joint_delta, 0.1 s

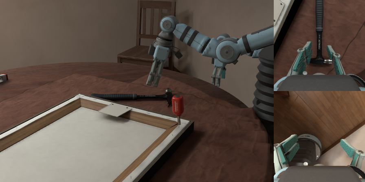R joints 31 0 72 0 -103 0, 455 -212 676, 0 0 -100, 0 -100 0, 120. L joints 57 11 59 -1 -102 23, 575 327 841, 23 15 -96, 52 -85 0, 48. Torso joints 249. Camera -2 1397 1283, 48 -79 -38, -86 -52 -1

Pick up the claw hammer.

L501500490500508500500
